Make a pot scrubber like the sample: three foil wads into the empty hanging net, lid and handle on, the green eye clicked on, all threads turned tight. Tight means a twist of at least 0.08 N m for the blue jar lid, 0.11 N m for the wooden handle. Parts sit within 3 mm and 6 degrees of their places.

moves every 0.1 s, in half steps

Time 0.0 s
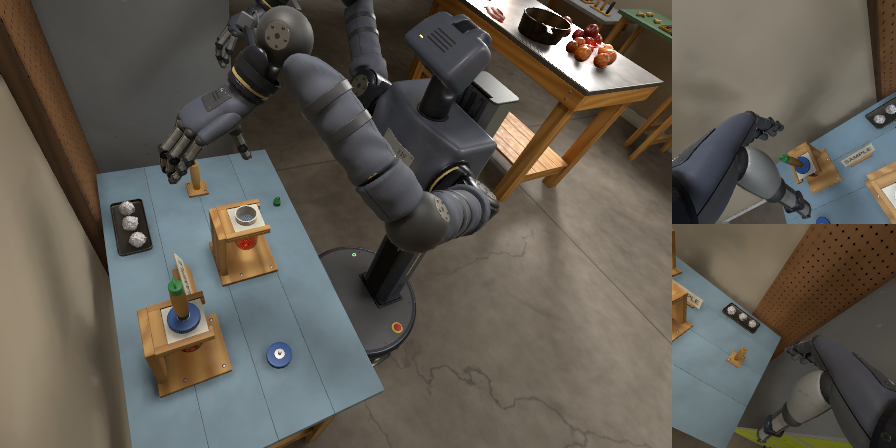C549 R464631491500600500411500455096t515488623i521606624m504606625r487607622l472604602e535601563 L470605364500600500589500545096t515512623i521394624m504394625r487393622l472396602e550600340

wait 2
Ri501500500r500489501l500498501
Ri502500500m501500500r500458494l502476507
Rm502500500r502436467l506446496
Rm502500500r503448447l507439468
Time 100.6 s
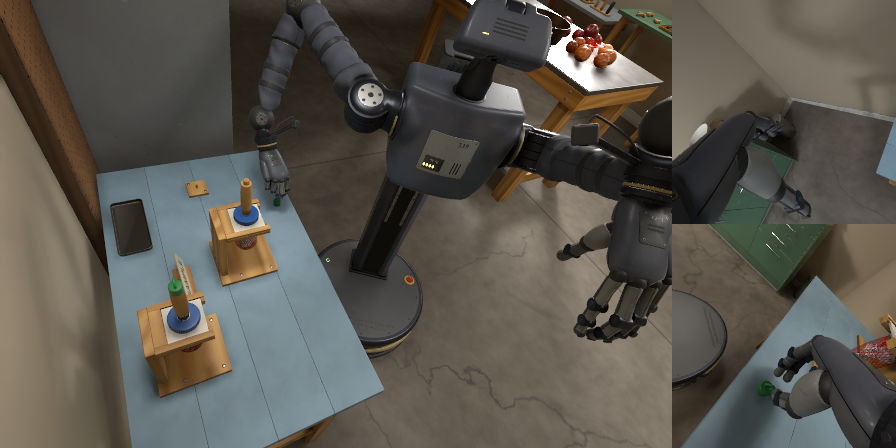C549 R495713456500600500553500415015t515532624i524562625m506563625r490540566l479539560e498603518 L600593313500600500516500599096t515512623i521394624m504394625r487393622l472396602e667588365

R500536498
R498532500
R500520500
hold
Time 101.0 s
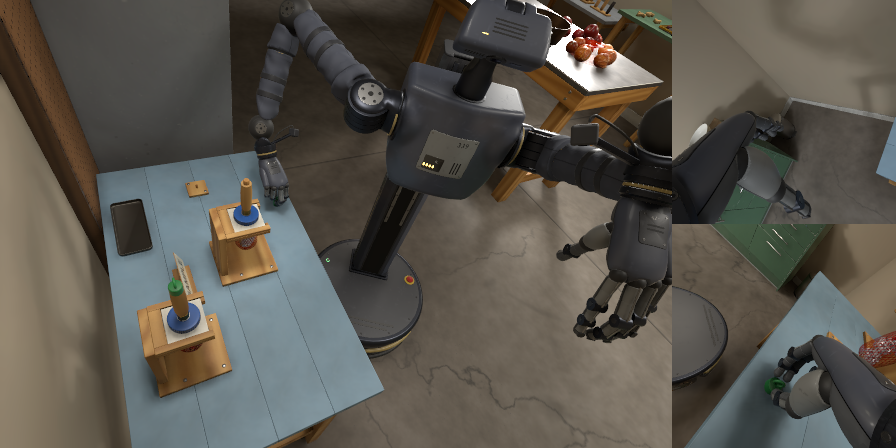C549 R495720455500600500552500415015t515532624i524562625m506563625r490540566l479539560e494608517 L600593313500600500516500599096t515512623i521394624m504394625r487393622l472396602e667588365

hold
hold
Rt500504500i500496500m500496500
Ri500495500
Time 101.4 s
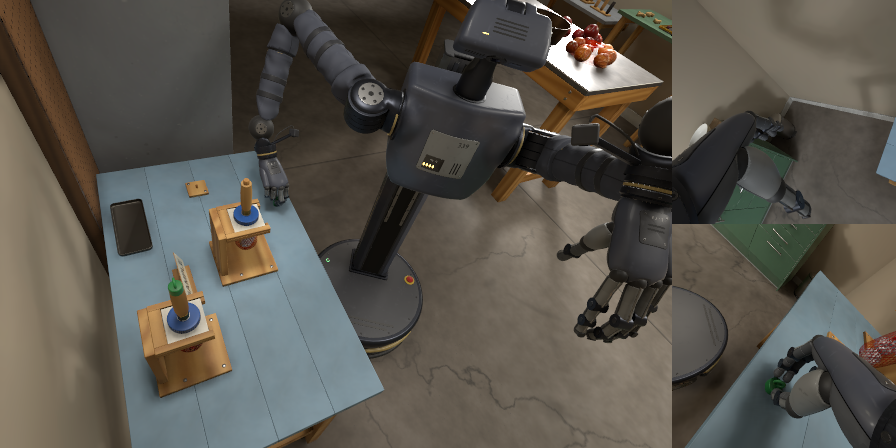C549 R495720455500600500552500415014t515532624i524561625m506562625r490540566l479539560e494608517 L600593313500600500516500599096t515512623i521394624m504394625r487393622l472396602e667588365

Rt500504500i500495500m500495500
Rt500504500i500495500m500495500
Rt500504500i500495500m500495500
Rt500504500i500495500m500495500
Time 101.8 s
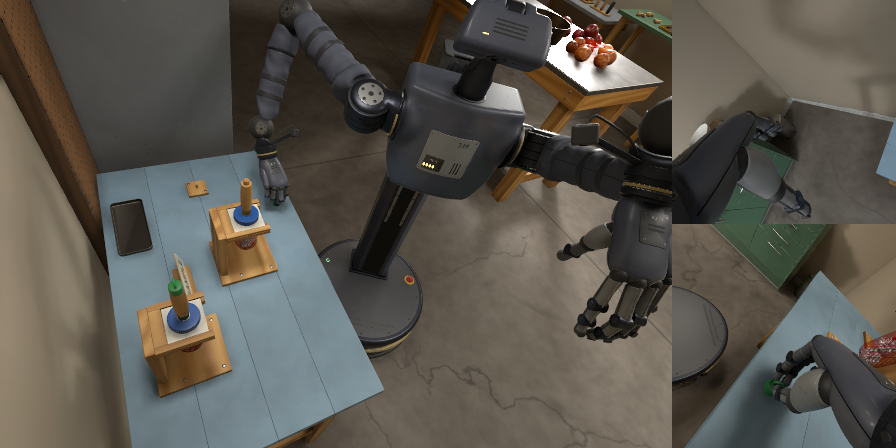C549 R495720455500600500552500415003t515538624i524555626m506555625r490540566l479539560e494608517 L600593313500600500516500599096t515512623i521394624m504394625r487393622l472396602e667588365

Rt500504500i500495500m500495500
Rt500503499i499498499m500499499
Rt501509497i498497498m500498498r500500498l500500498
Rt502514494i498495497m499496497r500500497
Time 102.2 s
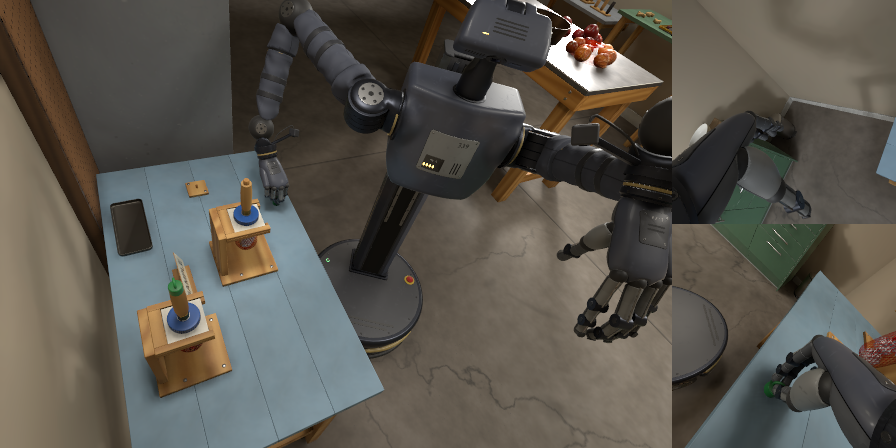C549 R495720455500600500552500415000t515539624i523553625m506554625r490540565l479539559e494608517 L600593313500600500516500599096t515512623i521394624m504394625r487393622l472396602e667588365

R500496500m499495497l501500497
R500470498i498492497m499493497r500500497l501501497
R501438496500498500500t501511496r500500497
R504410491500490500500m500494498l500500498
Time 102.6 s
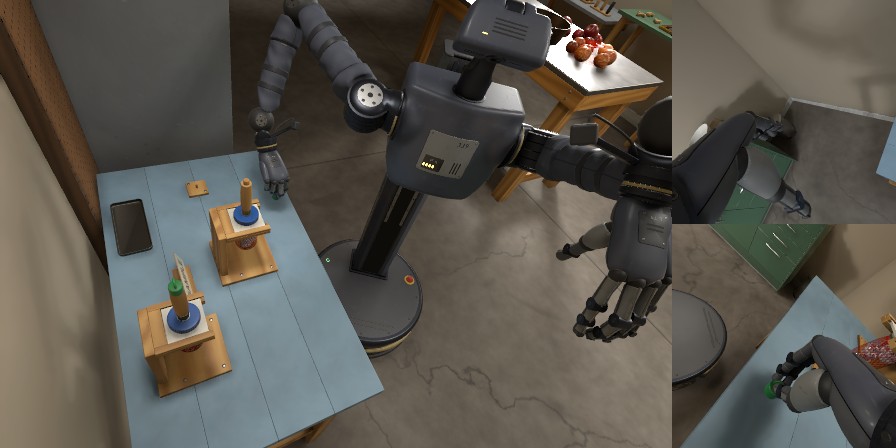C549 R495711455500600500554500416000t515541623i523553625m506552624r490540561l479540555e497602518 L600593313500600500516500599096t515512623i521394624m504394625r487393622l472396602e666588365

R506392483500482500500m500495498r500500497l500500498
R504390470500472500500
R503394460500464500500r500501497l500501498
R502402451500456500500
